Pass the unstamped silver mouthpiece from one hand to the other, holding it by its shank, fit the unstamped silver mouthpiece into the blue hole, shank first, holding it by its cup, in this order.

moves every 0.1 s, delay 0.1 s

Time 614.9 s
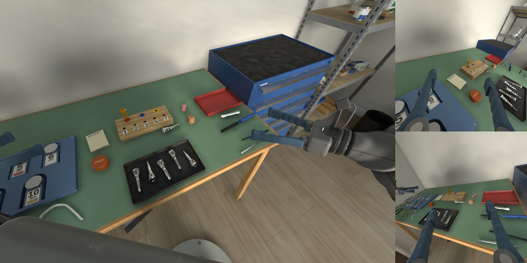C549 R548587337422523558562512578124e636602230 L372595325536529589593496463124e399632232

hold
Le498497492
Le494492480
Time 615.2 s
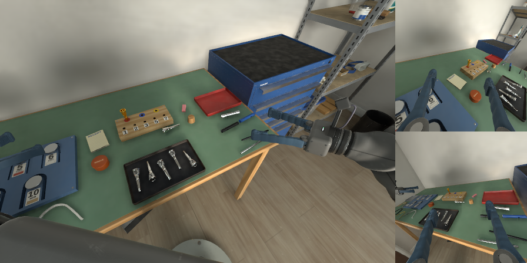C549 R548587337422523558562512578124e636602230 L372595325536529589593496464124e399632232

Le490487469
Le488483463
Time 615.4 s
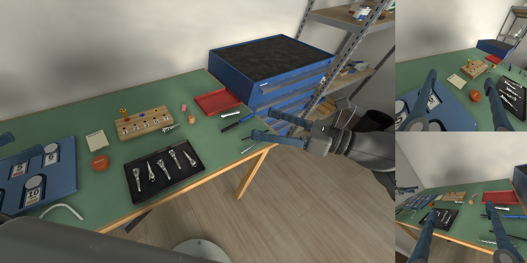C549 R548587337422523558561512578124e636602230 L372595325536529589593496463124e398630227

Le488480461
Le488479463
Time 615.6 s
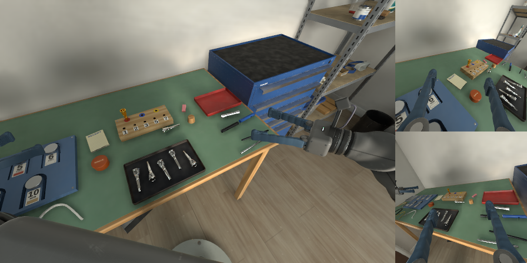C549 R548587337422523558561512578124e636602230 L372595325536529589593496463124e396627221

hold
hold
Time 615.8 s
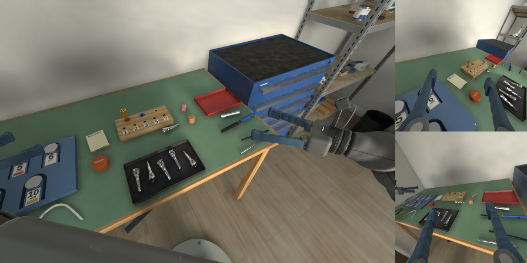C549 R548587337422523558561512578124e636602230 L372595325536529589593496463124e394624216

hold
hold
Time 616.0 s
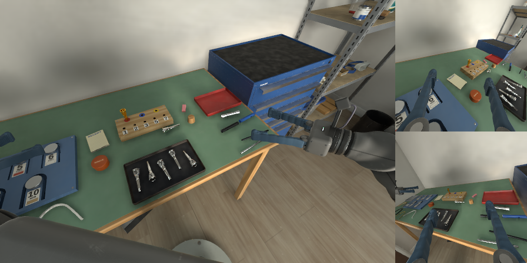C549 R548587337422523558561512578124e636602230 L372595325536529589593496464124e393623215

hold
L511502506499501501460
L522505513497503503460
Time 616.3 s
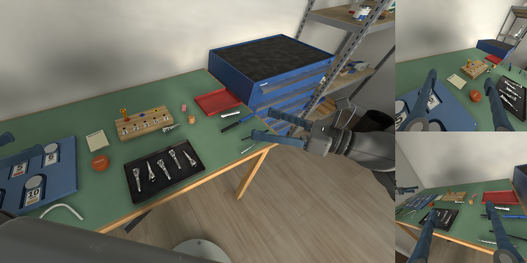C549 R548587337422523558561512578124e636602230 L372595325536529589593496464124e394623215

L538508522495505505460
L548510529493507506460
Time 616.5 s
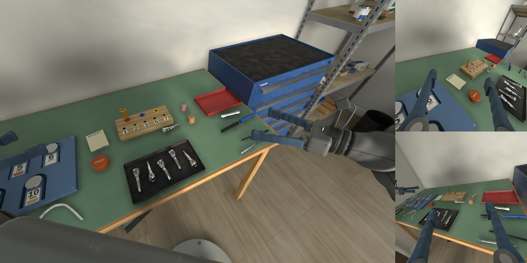C549 R548587337422523558562512578124e636602230 L376596327537531588592497462110e393623216

L556511533493508507460
L559511534493509508460
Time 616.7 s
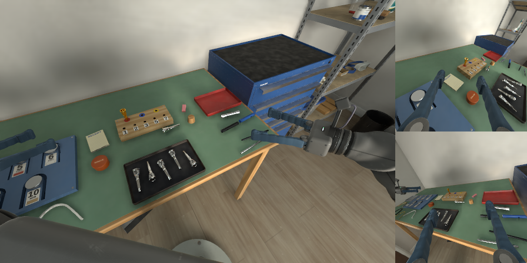C549 R548587337422523558562511578124e636602230 L384597332539536585591499458075e391623219

L560511535493509508460
L560512535492509508478
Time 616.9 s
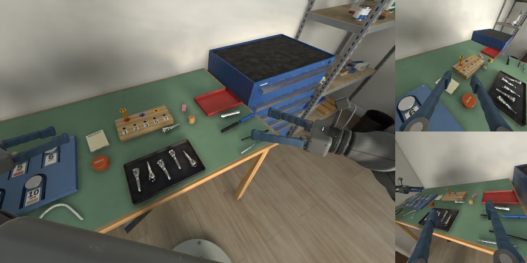C549 R548587337422523558562511578124e636602230 L393599338542541581589501454034e387622222

L560512535492509508500e474491540
L560512534493509508500
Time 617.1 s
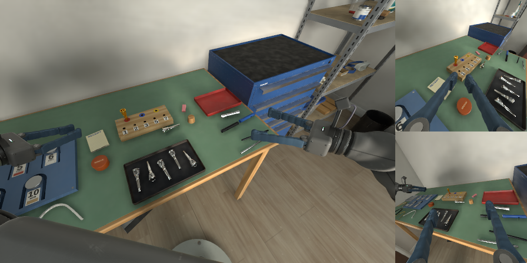C549 R548587337422523558562511578124e636602230 L403601344544546577586503450019e383620228

L560511534493509509500
L560511535493509509500
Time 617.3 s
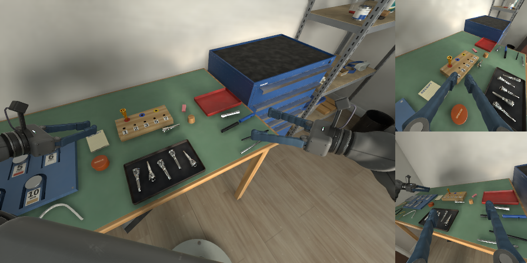C549 R548587337422523558562511578124e636602230 L413603349545551573583504445019e379618236

L559512535494509509500
L559512535494509508500e481479569
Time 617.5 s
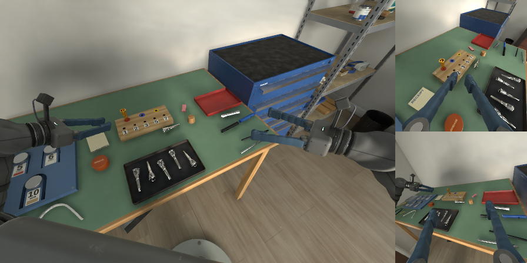C549 R548587337422523558562511578124e636602230 L423604355546556569580506441019e374615246

L559512535494509508500e488478573
L559512535494509509500e495478577
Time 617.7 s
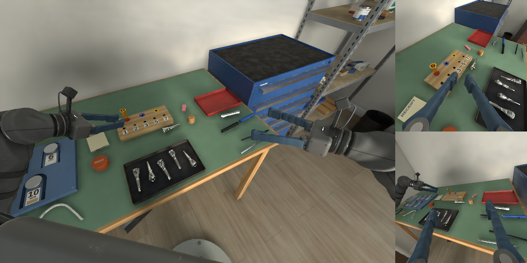C549 R548587337422523558562511578124e636602230 L432606360547560564577508436019e372612258

L558512535494509509500e503479578
L557514535494509509500e514483576
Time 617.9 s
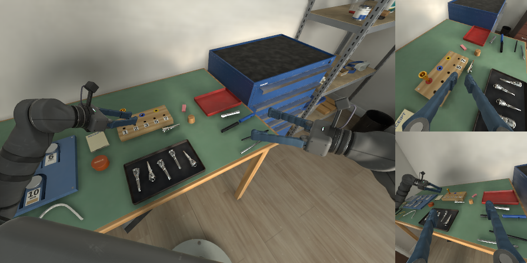C549 R548587337422523558562511578124e636602230 L442608366547565560573509432019e372608270

L556519535494509509500e524490571
L553525533495509508500
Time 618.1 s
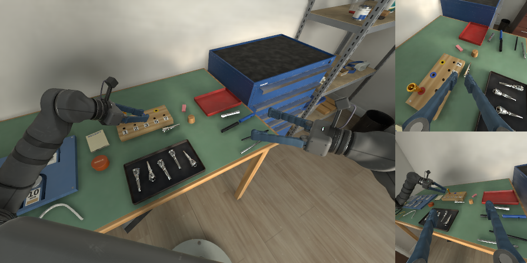C549 R548587337422523558562511578124e636602230 L449610370547568556570510429019e373607277

L547532529495509508500
L540536524496509507500
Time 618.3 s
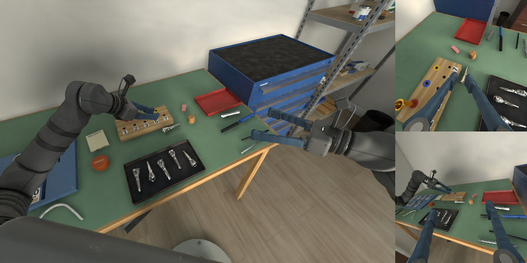C549 R548587337422523558562511578124e636602230 L460615377546573550565511425019e380606291

L530534518497507506500
L522530513497505505500
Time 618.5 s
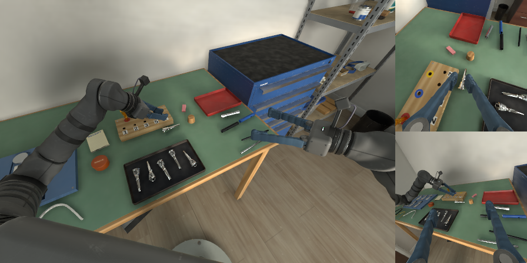C549 R548587337422523558562511578124e636602230 L466621380546576546561512421019e385607296

L514521508498504503500
L508513504
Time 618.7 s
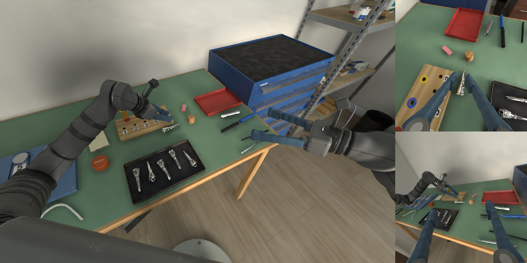C549 R548587337422523558562511578124e636602230 L469624382545577544559512420019e386607297

L503506502e500498502
hold
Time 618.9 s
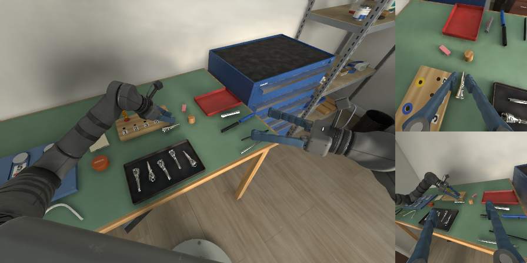C549 R548587337422523558562511578124e636602230 L471627383545579543557512419019e388607299

hold
hold
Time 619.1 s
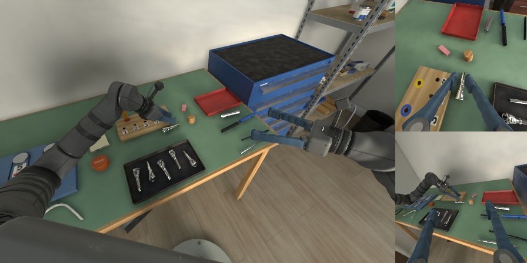C549 R548587337422523558562511578124e636602230 L471627383545579543557512418019e388607299

hold
L503504501500501500500
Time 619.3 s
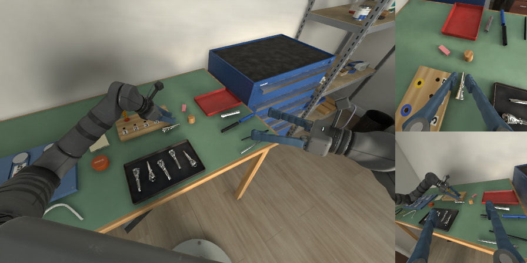C549 R548587337422523558562512578124e636602230 L471627383545579543557512419019e387607299

L506509502500502500500
L508516503
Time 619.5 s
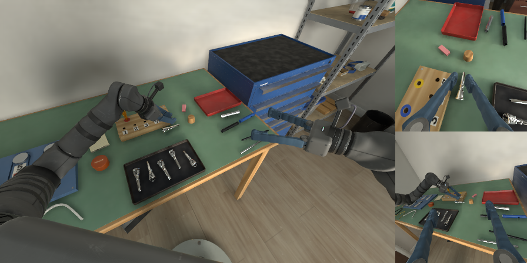C549 R548587337422523558562512578124e636602230 L471628383545579543556512418019e388607299

L507522503500502500500
L504524501
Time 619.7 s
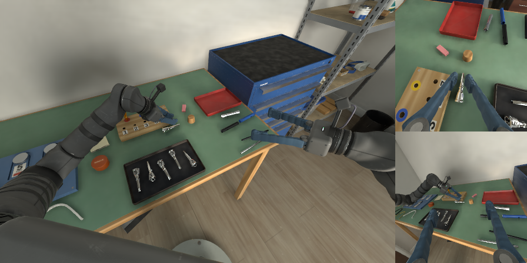C549 R548587337422523558562512578124e636602230 L473632384546579542555512417019e389608299

L502524501
L501520500
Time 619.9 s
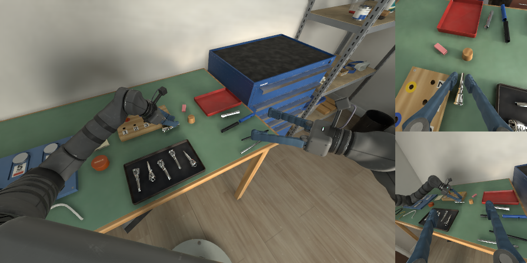C549 R548587337422523558562512578124e636602230 L473635384546579541555512417019e390609298

L501516500
L500511500
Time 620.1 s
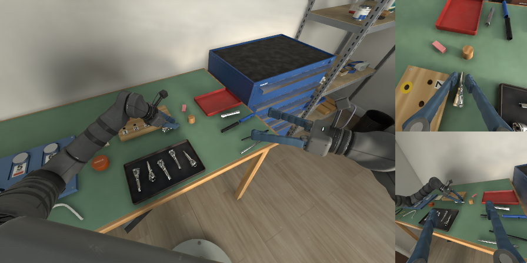C549 R548587337422523558561512578124e636602230 L474638384546579541554512417019e390610297

L500506500
L500503500
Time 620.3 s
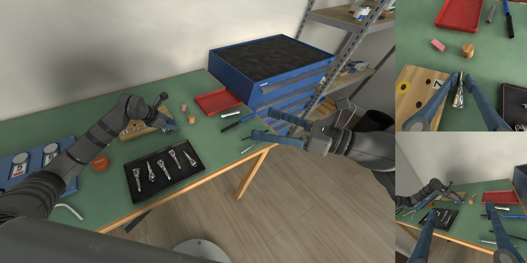C549 R548587337422523558561511578124e636602230 L474640384546578542555512417019e390611296

hold
hold
L500502500500500500481
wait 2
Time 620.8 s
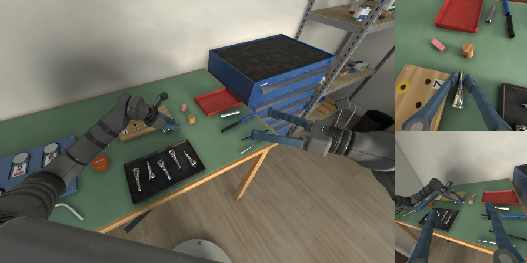C549 R548587337422523558561511578124e636602230 L474640384546578542555512417019e390611296

hold
hold
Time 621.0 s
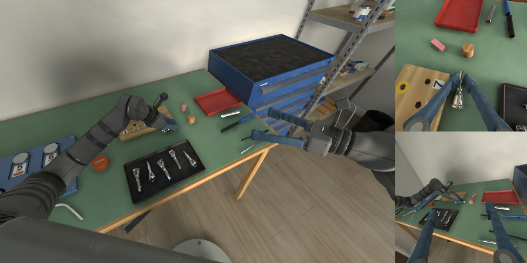C549 R548587337422523558561511578124e636602230 L474640384546578542555512417010e390612296

hold
R497500502500499499500 L500499500
R493501504501498498500 L500495500
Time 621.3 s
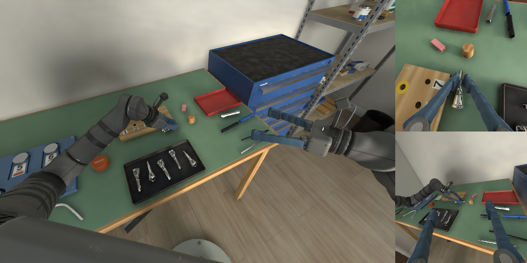C549 R548587337422523558561511578124e636602230 L474640384546578542555512417010e390612296

R487501508501497497500 L500489500
R481502512502496496500 L500482500
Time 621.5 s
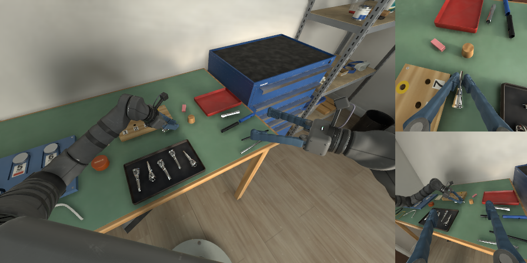C549 R547587338422524557561510579124e635602233 L474639384546578542555512417010e390611297

R477501515502495495460 L500478500498498499500e500494507
R474502516503494494460 L500476500496494495500
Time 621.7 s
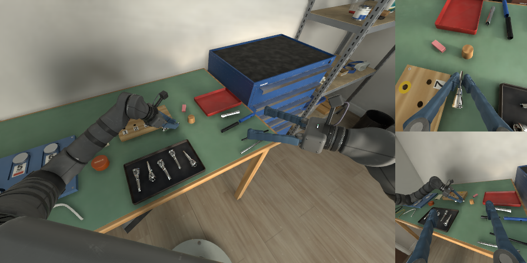C549 R544588340421525556559508580124e634603238 L474636384546578542555512417010e390610298

R474502516503493494460 L500476500491488490500
R473502516503493494500 L501475500487482485500
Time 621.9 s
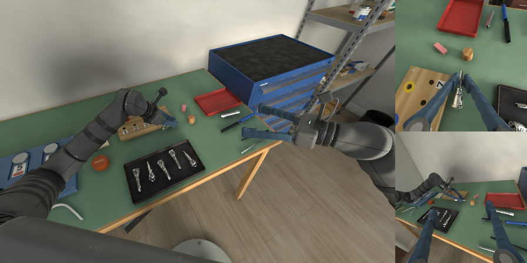C549 R539588342420527553556505582124e632603244 L474633384547578541558508419010e390610298

R473502517503493494500 L502475499484479482500
R473502517502494494460 L502475498482477481500e502500503
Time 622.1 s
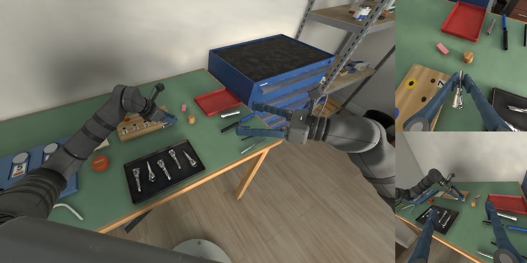C549 R536588344419528551554503584115e631604247 L474630384548578541564501423010e391610299

R474502517503494494460 L503476498481476481500e503500503
R474501516503493494471 L504476497480476481500
